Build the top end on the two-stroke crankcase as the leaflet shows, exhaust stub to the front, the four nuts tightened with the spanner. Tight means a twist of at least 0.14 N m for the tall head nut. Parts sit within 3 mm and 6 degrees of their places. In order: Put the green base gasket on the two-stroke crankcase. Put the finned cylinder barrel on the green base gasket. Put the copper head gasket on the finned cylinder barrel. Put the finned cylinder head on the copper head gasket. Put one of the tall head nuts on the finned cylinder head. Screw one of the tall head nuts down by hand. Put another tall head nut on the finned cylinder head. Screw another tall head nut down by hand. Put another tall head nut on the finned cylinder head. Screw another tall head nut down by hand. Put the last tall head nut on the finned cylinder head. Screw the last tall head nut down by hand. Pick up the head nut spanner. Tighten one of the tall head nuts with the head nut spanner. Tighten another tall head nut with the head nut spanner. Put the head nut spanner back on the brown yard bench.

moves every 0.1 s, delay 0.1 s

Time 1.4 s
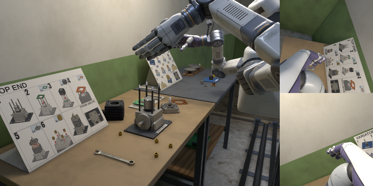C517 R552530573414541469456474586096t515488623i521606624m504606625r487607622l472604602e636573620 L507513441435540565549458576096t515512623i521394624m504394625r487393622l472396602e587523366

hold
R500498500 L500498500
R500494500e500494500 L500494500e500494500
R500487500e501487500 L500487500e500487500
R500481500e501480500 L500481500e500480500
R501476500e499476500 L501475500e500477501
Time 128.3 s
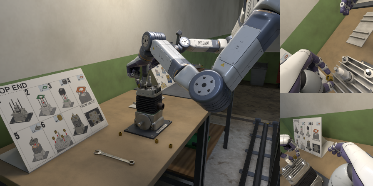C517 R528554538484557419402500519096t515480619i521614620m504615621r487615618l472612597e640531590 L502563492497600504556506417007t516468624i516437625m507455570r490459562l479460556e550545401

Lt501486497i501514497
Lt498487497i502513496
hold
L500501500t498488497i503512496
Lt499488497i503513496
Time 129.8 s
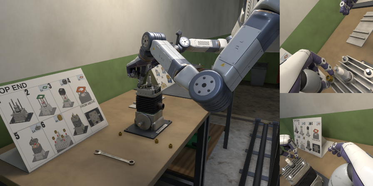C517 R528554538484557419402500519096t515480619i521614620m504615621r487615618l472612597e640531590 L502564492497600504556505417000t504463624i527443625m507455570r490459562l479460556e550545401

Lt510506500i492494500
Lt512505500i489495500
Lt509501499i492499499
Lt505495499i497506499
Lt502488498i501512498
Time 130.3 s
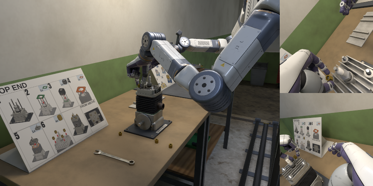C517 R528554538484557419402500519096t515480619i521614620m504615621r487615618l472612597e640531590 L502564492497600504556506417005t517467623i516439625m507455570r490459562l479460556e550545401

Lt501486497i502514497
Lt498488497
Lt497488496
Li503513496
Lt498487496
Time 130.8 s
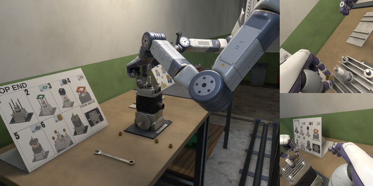C517 R528554538484557419402500519096t515480619i521614620m504615621r487615617l472612597e640531590 L502563493497600504556506417001t514465624i516442626m507455570r490459562l479460556e550545401

Li503513495
Lt500486497i503513496
Lt501485497
hold
Li500512496
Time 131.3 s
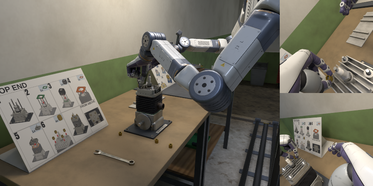C517 R528554538484557419402500519096t515480619i521614620m504615621r487615617l472612597e640531590 L502563492497600504556506417000t509463625i522444626m507455570r490459562l479460556e550545401

Lt496498499i503501499
Lt495500499i505498499
Lt496501500
Lt501504500i499495500
Lt507506500i494494501
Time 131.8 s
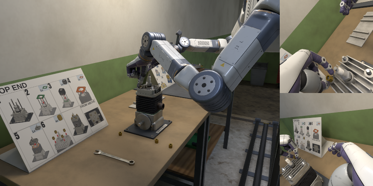C517 R528554538484557419402500519096t515480619i521614620m504615621r487615618l472612597e640531590 L502564493497600504556506417000t504463624i527442625m507455570r490459562l479460556e550545401

Lt511506500i489495501
Lt511503500i491498500
Lt507497499i495503499
Lt503490498i500510498
Lt500486497i501514497
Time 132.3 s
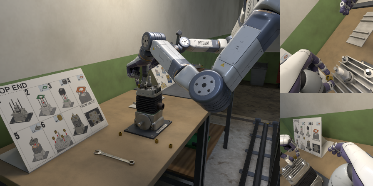C517 R528554538484557419402500519096t515480619i521614620m504615621r487615618l472612597e640531590 L502564493497600504556506417003t517466624i516440625m507455570r490459562l479460556e550545401

Lt498488497i502513497
hold
Lt498488496
Lt498487496i503513495
hold
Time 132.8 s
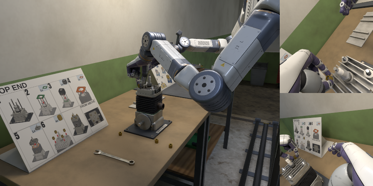C517 R528554538484557419402500519096t515480619i521614620m504615621r487615618l472612597e640531590 L502563493497600504556506417001t514465624i517442626m507455570r490459562l479460556e550545401

Lt499486496i503513495
Lt500485497
Li501512496
Li500512496
Lt497497499i503502500
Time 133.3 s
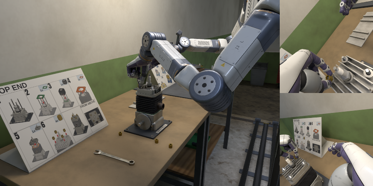C517 R528554538484557419402500519096t515480619i521614620m504615621r487615618l472612597e640531590 L502563492497600504556506417000t509463624i522444625m507455570r490459562l479460556e550545401

Lt495500499i504499500
Li505498500
Lt499503500i502496500
Lt504505500i496495500
Lt510506500i491494500
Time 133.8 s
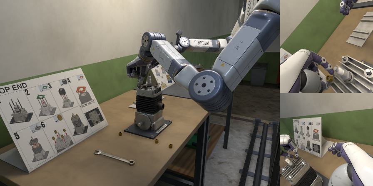C517 R528554538484557419402500519096t515480619i521614620m504615621r487615618l472612597e640531590 L502564492497600504556506417001t505465624i526441625m507455570r490459562l479460556e550545401

Lt512505500i489496500
Lt508500500i493501500
Lt504493499i498508499
Lt501487497i501513497
Lt501486496i502514496
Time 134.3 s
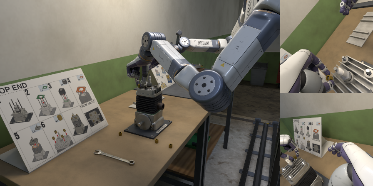C517 R528554538484557419402500519096t515480619i521614620m504615621r487615618l472612597e640531590 L502564493497600504556506417002t517465624i516441626m507455570r490459562l479460556e550545401

Lt498488497
hold
Lt498488497i503513496
Lt498487496
Lt499486496i503513496
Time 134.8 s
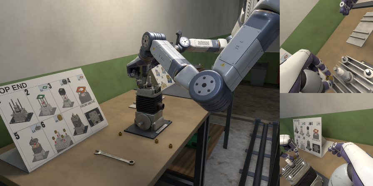C517 R528554538484557419402500519096t515480619i521614620m504615621r487615618l472612597e640531590 L502563493497600504556506417001t513465624i518442626m507455570r490459562l479460556e550545401

Li502513495
Lt501485497i502513496
hold
hold
Lt496499499i503500499
